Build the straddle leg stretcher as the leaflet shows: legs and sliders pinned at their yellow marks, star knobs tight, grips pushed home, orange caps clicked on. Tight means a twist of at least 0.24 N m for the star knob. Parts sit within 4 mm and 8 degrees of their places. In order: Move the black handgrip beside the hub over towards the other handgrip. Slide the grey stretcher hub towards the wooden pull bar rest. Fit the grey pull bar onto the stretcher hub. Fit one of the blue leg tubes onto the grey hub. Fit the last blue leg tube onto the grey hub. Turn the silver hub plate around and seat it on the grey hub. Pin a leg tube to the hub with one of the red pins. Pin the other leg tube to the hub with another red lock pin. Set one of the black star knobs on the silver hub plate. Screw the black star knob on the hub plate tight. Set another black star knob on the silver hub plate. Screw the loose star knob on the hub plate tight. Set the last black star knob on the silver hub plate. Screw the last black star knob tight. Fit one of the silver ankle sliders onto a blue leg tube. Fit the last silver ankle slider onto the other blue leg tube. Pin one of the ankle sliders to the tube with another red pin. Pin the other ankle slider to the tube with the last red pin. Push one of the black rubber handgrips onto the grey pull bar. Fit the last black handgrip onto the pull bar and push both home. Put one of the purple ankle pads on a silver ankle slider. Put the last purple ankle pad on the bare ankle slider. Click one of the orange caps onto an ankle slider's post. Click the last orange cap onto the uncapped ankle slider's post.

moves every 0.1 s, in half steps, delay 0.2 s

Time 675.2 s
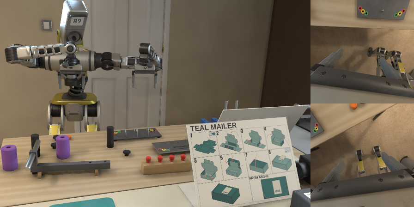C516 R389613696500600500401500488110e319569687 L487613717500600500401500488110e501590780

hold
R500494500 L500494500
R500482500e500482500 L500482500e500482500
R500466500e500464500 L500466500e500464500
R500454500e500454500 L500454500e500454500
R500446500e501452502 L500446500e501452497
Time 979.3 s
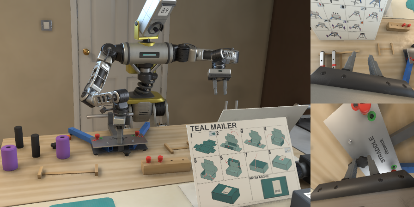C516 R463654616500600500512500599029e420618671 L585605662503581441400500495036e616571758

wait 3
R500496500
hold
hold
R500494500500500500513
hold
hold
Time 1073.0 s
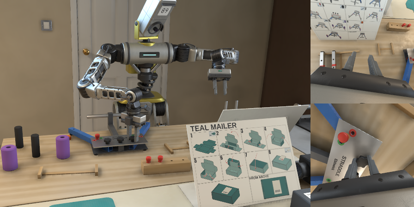C516 R478654620500600500583500445029e417602660 L585605662503581441400500495036e616571758

R500500500500548500500
R500500500500590500500
R500500500500610500500
R500500500500616500500
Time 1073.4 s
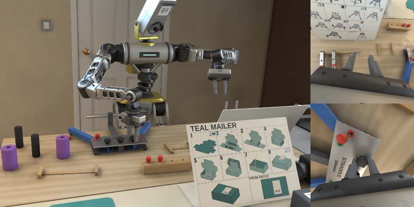C516 R478654620500600500568500426029e418604661 L585605662503581441400500495036e616571758

R502500499500616500500
R502500499500616500500
R502500499500616500500
R500500500500616500500
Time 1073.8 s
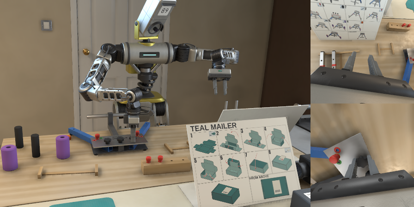C516 R477654620500600500489500401029e420608663 L585605662503581441400501495036e616571758

R500500500500616500500
R502500499500616500500
R502500499500616500500
R502500499500616500500e514518511
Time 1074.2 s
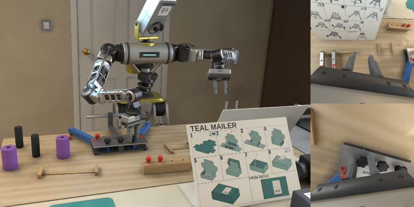C516 R478654620500600500417500444029e423613666 L585605662503581441400500495036e616571758

R500498500500614500500
R500498500500614500500
R500498500500616500500
R500498500500608500500
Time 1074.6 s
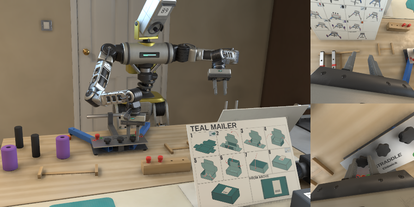C516 R478654620500600500403500526029e427618669 L585605662503581441400500495036e616571758

R500498500500568500500
R500498500498526501500
hold
R500498500500504500500
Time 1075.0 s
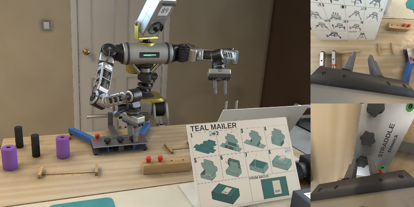C516 R478654620500600500436500577030e431621671 L585605662503581441400500495036e616571758

hold
R500498500500502500513
hold
R500500500
hold
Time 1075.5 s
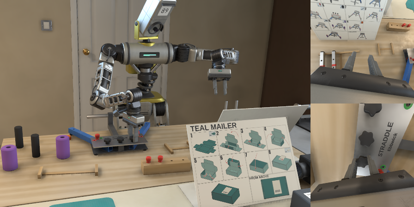C516 R478654620500600500437500577043e431621671 L585605662503581441400500495036e616571758

R500500500
R500490500
R500476500e492486488
R500458500e483472477
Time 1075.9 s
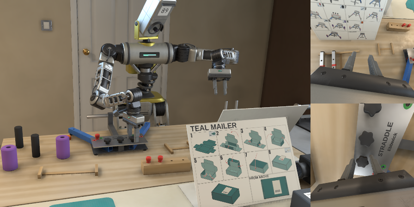C516 R478654620500600500437500578043e431620671 L585605662503581441400500495036e616571758

R496442502500496500500e472462469
R476432515500470500500e445452470
R451432533500442500500e413444478
R435438545500428500500e395438491
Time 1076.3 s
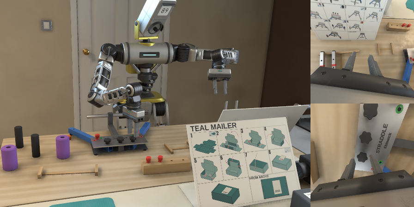C516 R477645620500600500436500577043e428615667 L585605662503581441400500495036e616571758

R428446550502426499500e391430502
R427450551503424501500e392420510
R425454552503424501500e395418521
R423456553502424499500e404420535
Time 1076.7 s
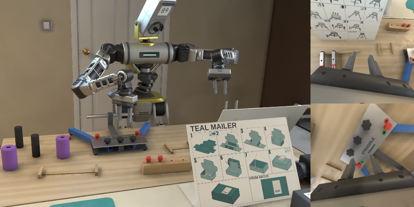C516 R463630630500600499405500533043e401598665 L585605662503581441400500495036e616571758

R423456553502426499500e412436549
R425458552503428501500e426448554
R432464549503432501500
R449472537502448499500
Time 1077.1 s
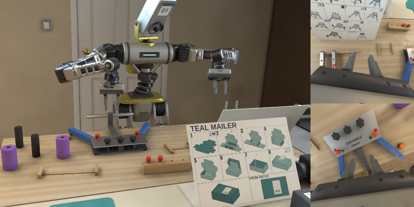C516 R446621641500600499402500478043e382583674 L585605662503581441400500495036e616571758

R466482522500468500500
R484492509501484502500
R495498502
R500500500
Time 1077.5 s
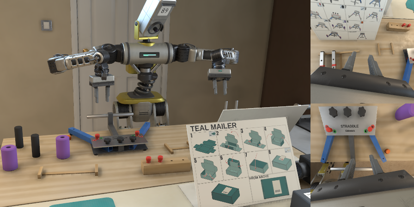C516 R436616648500600499415500448043e375578681 L585605662503581441400500495036e616571758

hold
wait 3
R499502498
hold
hold
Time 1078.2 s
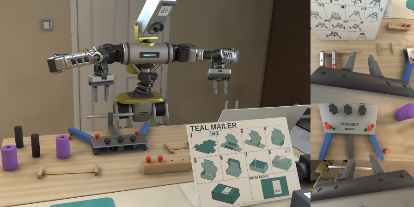C516 R436616648500600500415500447043e375578681 L585605662503581441400500495036e616571758

hold
B500500497
B500500490
B499500479
L497500499 B498500468
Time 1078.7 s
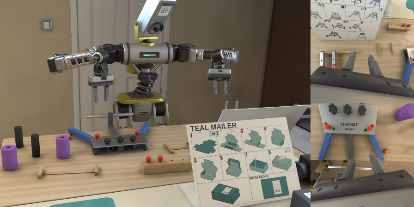C516 R436616648500600500415500447043e374578683 L584605662503581441400500496036e616571757

R498500501 B498500458
B498500449
L499500498 B498500441
R499500503 B497500434
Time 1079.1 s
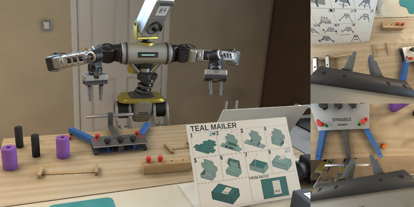C516 R427616653500600500411500455043e368578692 L576605654498581441400500504036e615571746

B497500428
B497500424
B497501422
B496501421
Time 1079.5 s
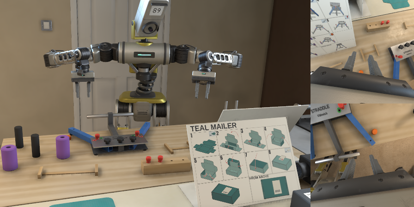C516 R408616668500600500404500473043e358578717 L554605639486581443403500524036e611571722

L500500500 B496500421
B497500423
B497500427
B497500433
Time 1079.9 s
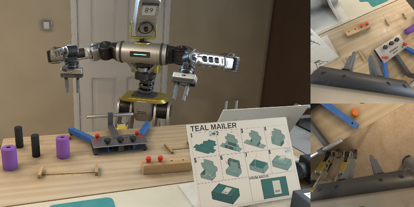C516 R388616693500600500400500499043e354578758 L522605626472581448413500549036e597571688

B497500440
B498500447
L502500499 B499500456
R499500498 B499500466
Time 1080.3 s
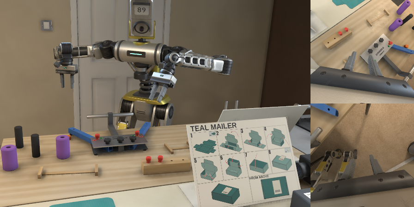C516 R378616714500600500402500519043e357578783 L496605623462581455424501565036e582571669

B499500477
L503500501 B499500487
R501500497 B497500499
B488500511
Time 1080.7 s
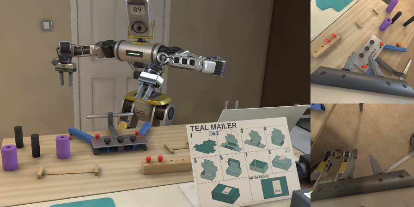C516 R375616724500600500404500528043e359578792 L484605622458581459430501571036e576571663

B475500522
R503498503 L506496504 B461499532
B451498541
R503498501 B443498548
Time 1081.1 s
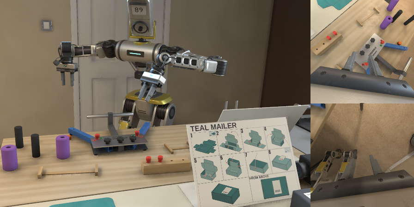C516 R378616725500600501403500525043e360578793 L490606626460581458428500570036e581571670

B439497551
B438497553
L500500500 B440497552
B444498547
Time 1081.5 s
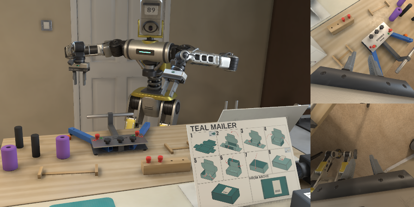C516 R397616733500600500400500510043e369578797 L524605654467581452418500557036e609571716

B452498541
B462498532
L497502497 B475499522
B488500511
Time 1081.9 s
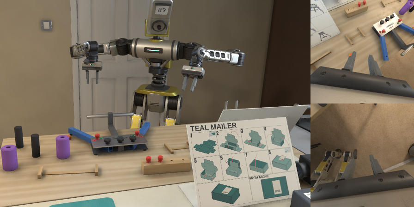C516 R412616742500600500400500496043e375578801 L548605681473581447411500546036e623571751

R497502499 L497502497
R497502499
hold
hold
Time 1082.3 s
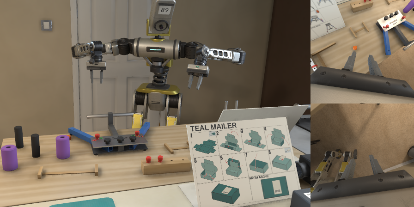C516 R414616744500600500400500493043e376578802 L552605686475581447410500543036e625571756

hold
hold
hold
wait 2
L514506502504496500500
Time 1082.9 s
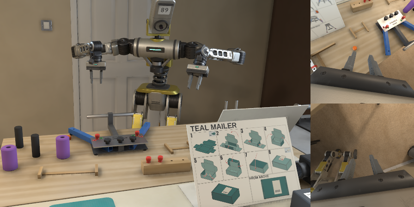C516 R414616744500600500400500493043e376578802 L552605686475581447410500543036e625571756

L534516507510492502500
L565530512517484503500
L591540516523478503500
L605546518528474503500
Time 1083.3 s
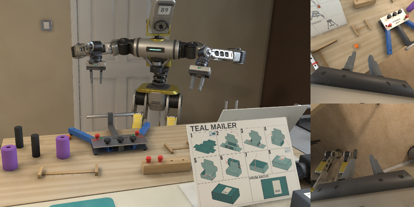C516 R414616744500600500400500493043e376578802 L557607687476583450408498539036e626571758

L612550519529472502504
L615550520530470499500
L615550520530470499503
L613550521528468498500
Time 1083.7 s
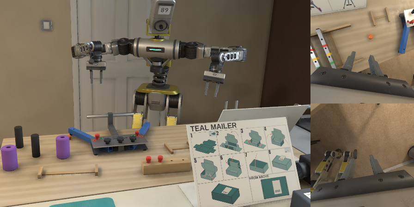C516 R414616744500600500400500493043e376578802 L583619692485593466402489515040e631568772

L615550520527468496500
L615548520526468495500
L613548521525468493500
L608546519524470491500
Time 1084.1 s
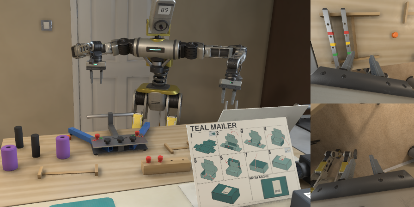C516 R414616744500600500400500493043e376578802 L608630697492598483401490489044e631567775

L599540519522472490500
L574530512516478493500
L545520508509486496500
L521508503503494497500
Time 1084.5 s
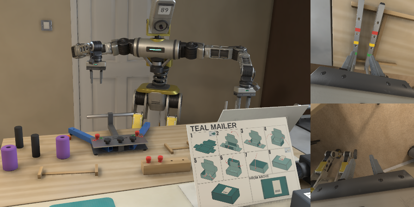C516 R414616744500600500400500493043e376578802 L627638701499600497405498470044e631568773

hold
hold
hold
hold
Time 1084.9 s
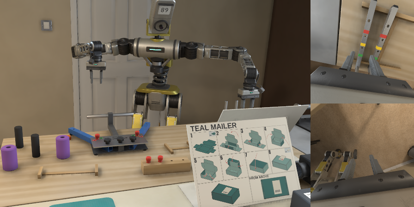C516 R414616744500600500400500493043e376578802 L632639702500600500406500466044e631569772

hold
hold
L499500498
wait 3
L500508500
L502518499503500501500
L502534499
L502548499
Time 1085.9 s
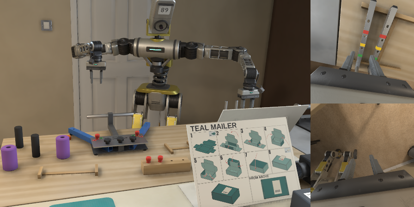C516 R414616744500600500400500493043e376578802 L631640701501600499406500466044e631570771

L500558500
L500562500
L501560497
L500554500
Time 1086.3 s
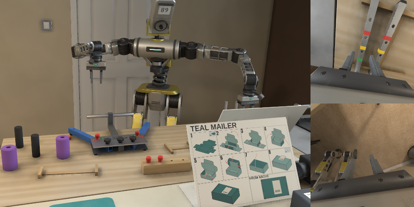C516 R414616744500600500400500493043e376578802 L632651701500600501406500466044e629573768

L500538500
L500522500
L500510500
hold
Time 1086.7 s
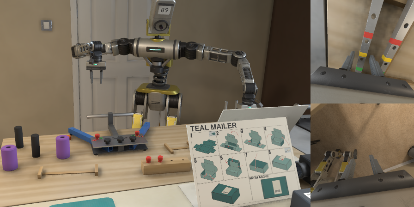C516 R414616744500600500400500493043e376578802 L632661701500600501406500466044e628576766

hold
L500500500500500500460
L500500500500500500460
L500500500500500500464
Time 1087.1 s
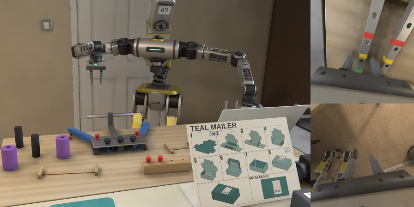C516 R414616744500600500400500493043e376578802 L632662701500600501406500466036e628576765

hold
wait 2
L500490500
L500476500
L500454500500502500500
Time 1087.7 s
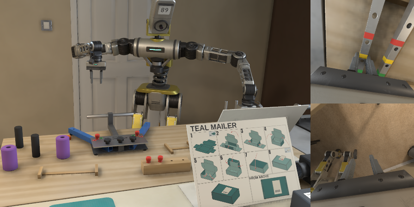C516 R415616744500600500400500493043e376578802 L632662701500600501406500466019e628576766

L498434501500504500500
L493410499500510500500
L487396500500518500500
L472394502500522500500
